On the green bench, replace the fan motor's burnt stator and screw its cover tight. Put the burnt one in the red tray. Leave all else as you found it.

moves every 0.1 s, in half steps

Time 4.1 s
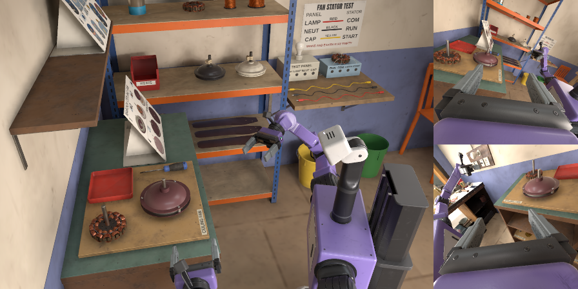C533 R536698543438529427427513567094e624740608 L487685419491507599598483510094e566718348

hold
R500498500 L500498500
R500492500e500492500 L500492500e500492500
R500482500e500484500 L500482500e500484500
R500472500e500472500 L500472500e500472500
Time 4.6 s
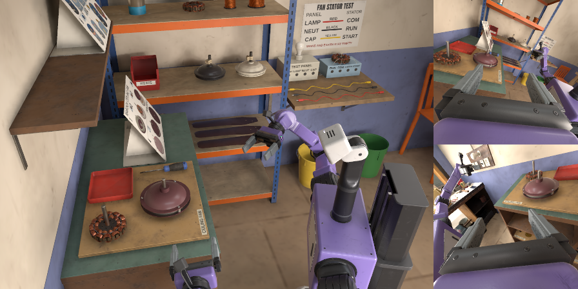C533 R536696543438529427427513567094e624739608 L487684419491507599598483510094e566716348

R500466500e500464500 L500466500e500464500
R500456500e500458500 L500458500e500456500
R500448500e500450500 L500448500e500450500
R500440500e498442502 L502438500e500442500
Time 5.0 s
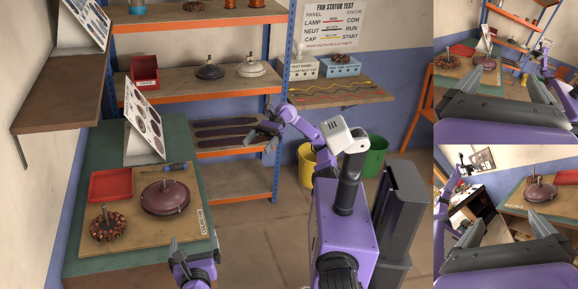C533 R536689543438529427427513567094e624732608 L487676419491507599598483510094e566709348

R500436500e496438502 L500436500e498440502
R500438500e496442502 L500438500e498442502
R500444500e498446500 L500444500e500446500
R500446500e500446500 L500446500e500446500
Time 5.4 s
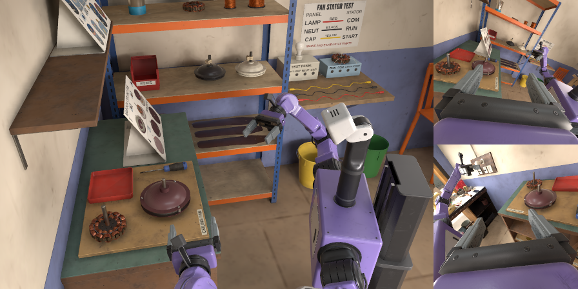C533 R536678543438529427427513567094e623721608 L487665419491507599598483510094e565699349

R502446500e502446500 L500446500e500446500
R502448500e502448500 L500448500e500448500
R500450500e500450500 L500450500e500450500
R500452500e500452500 L500452500e500452500
